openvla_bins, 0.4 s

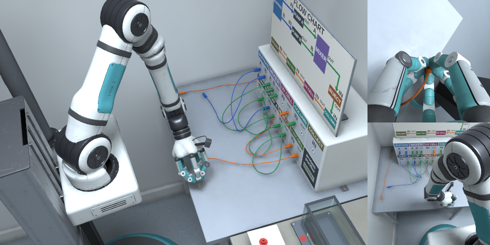R 44 190 1350, 31 94 12, -95 29 14, 7, tips 0 -12 144, 11 -4 143, 7 9 143, -6 9 143, -11 -4 143. Camera 1170, -10 -69 -72

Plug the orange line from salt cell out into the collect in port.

164 116 115 105 101 82 9 128 128 128 128 128 128 128 128 128 128 128 128 128 128 128
